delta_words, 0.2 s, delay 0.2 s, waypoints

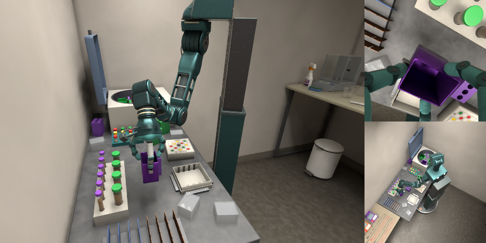R -108 424 589, 0 100 -1, -26 1 97, 62, tips 0 -38 152, 35 20 152, -35 20 152. Base. Camera 610, 1 42 91, 100 -3 0

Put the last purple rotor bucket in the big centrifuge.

R left 73 up 45 away 83 tipnear 1 cw 21 close 14t500510497i482492495m518491494 B500500500
